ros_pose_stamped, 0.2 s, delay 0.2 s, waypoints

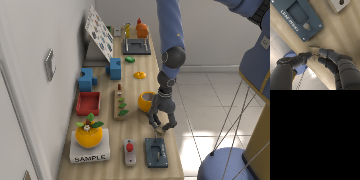R 654 59 38, 0 0 -100, 64 -77 0, 19, tips 0 -20 174, 15 21 175, -15 21 176. Camera 968 844 858, -18 -78 -60, -98 21 3
pose: {position: {x: 0.6537, y: 0.0593, z: 0.0377}, orientation: {x: 0.940, y: 0.340, z: 0.001, w: 0.000}}
gripper: {position: 0.0187}
thumb: {thumb_x: 0.0000, thumb_y: -0.0203, thumb_z: 0.1738}
index: {index_x: 0.0152, index_y: 0.0210, index_z: 0.1754}
middle: {middle_x: -0.0152, middle_y: 0.0209, middle_z: 0.1756}

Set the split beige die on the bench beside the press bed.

pose: {position: {x: 0.6541, y: 0.0593, z: 0.0358}, orientation: {x: 0.939, y: 0.344, z: -0.002, w: 0.002}}
gripper: {position: 0.0390}
thumb: {thumb_x: 0.0000, thumb_y: -0.0356, thumb_z: 0.1763}
index: {index_x: 0.0152, index_y: 0.0358, index_z: 0.1779}
middle: {middle_x: -0.0152, middle_y: 0.0352, middle_z: 0.1781}
